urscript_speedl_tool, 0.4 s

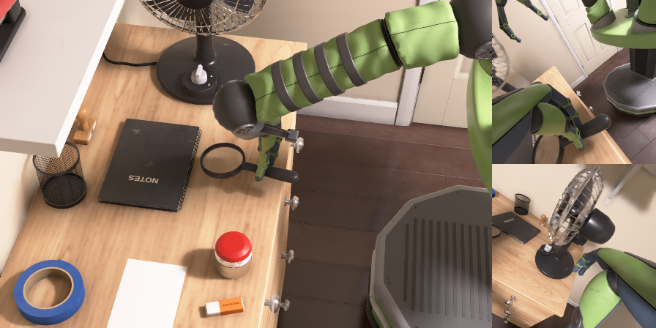R 157 959 1329, 0 100 0, -99 0 16, 118, tips 15 -28 141, 23 110 144, 6 110 144. L 36 1107 980, -2 100 -7, -32 -7 -95, 15, tips 14 -26 147, 23 -57 144, 6 -57 144. Camera 1168, 0 75 67, 100 -1 0

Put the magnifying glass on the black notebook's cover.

speedl(in_tool([0.000, 0.000, 0.000, 0.00, 0.00, 0.00]), a=5) # right
rq_move(0) # right
set_thumb([0.000, 0.000, 0.000]) # right
set_index([0.000, 0.000, 0.000]) # right
set_middle([0.000, 0.000, 0.000]) # right
speedl(in_tool([0.000, 0.002, -0.002, 0.00, 0.00, 0.00]), a=5) # left
rq_move(253) # left
set_thumb([0.000, 0.000, 0.000]) # left
set_index([0.000, 0.003, -0.002]) # left
set_middle([0.000, 0.000, 0.000]) # left
